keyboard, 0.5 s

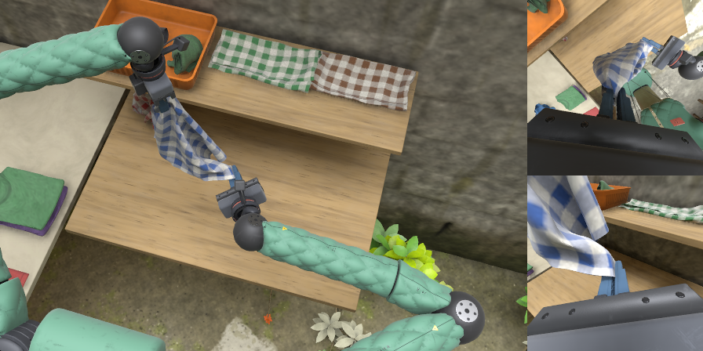R -70 1371 728, -25 30 92, 91 -26 33, 2. L -218 1119 763, 6 100 -2, 49 -5 -87, 8. Base. Camera 1705, 0 89 46, 100 -1 0

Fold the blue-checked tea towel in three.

R> d55 r46 s17 k9 q8 l13 z3 L> a7 f11 w4 k1 l2 x1
